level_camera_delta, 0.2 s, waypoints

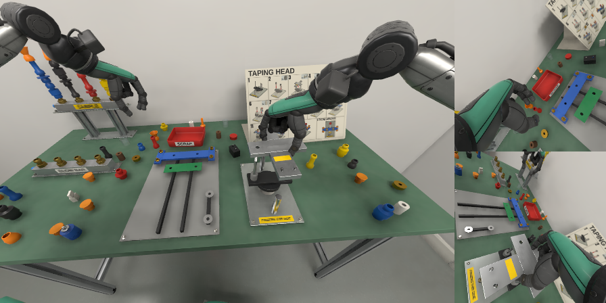R 111 230 288, -1 100 -1, -70 1 71, 38, tips 13 10 124, 14 81 125, 6 45 63, -10 43 56, -22 42 51. L -283 189 426, -2 100 -1, -37 -2 -93, 30, tips 15 -25 124, 24 -69 126, 6 -69 125, -10 -40 66, -22 -39 59. Base. Head 12 31. Camera 404, -2 65 76, 100 4 0

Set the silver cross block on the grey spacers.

R500503499498501502485t503538491i505464491m500500500r500500500l501499500 L500500500t500500500i500499500m500499500r500500500l500500499
